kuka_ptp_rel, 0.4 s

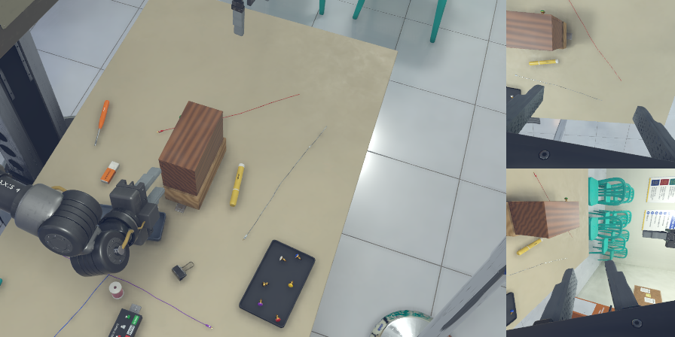R joints 98 39 -108 53 -50 79 112, 636 -266 354, -12 92 -37, -28 33 90, 36. L joints 128 6 -129 68 -74 48 145, 610 167 418, 0 0 -100, 0 100 0, 110. Torso joints 755. Camera 1050 -713 1388, -22 47 -86, 88 47 3

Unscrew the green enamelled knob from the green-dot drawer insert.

R: PTP_REL {A1 -21.02, A2 7.92, A3 29.92, A4 13.16, A5 4.88, A6 -14.67, A7 -1.78}
L: PTP_REL {A1 0.00, A2 0.06, A3 0.02, A4 0.06, A5 0.01, A6 -0.04, A7 0.02}
